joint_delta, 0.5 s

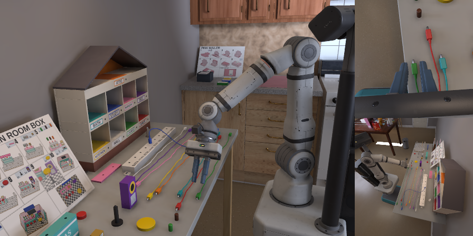R joints -36 -3 130 45 42 -87, 321 323 64, -3 57 -82, 100 4 -1, 19. Torso joints 318. Base. Camera -14 1152 562, 42 -86 -31, -90 -43 -3

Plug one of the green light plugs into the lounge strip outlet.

R510548528571475372500 B500500500
